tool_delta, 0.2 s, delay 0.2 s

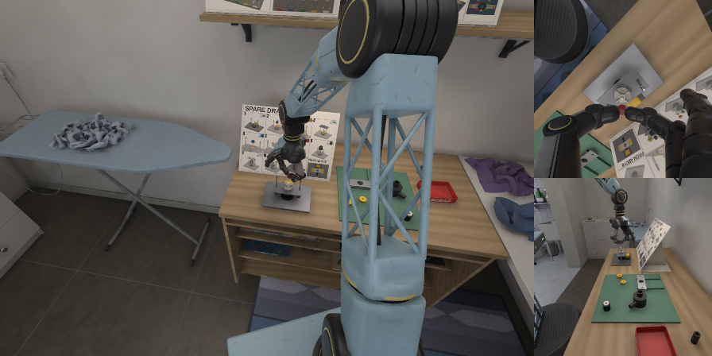R 84 703 710, 0 100 0, -57 0 82, 6, tips 0 -17 158, 30 101 173, 0 13 160, -30 102 173. Camera 1638, 0 71 70, 100 0 0

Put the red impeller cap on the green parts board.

R497496491500500505494t500502499i500505497m500497498r500503498
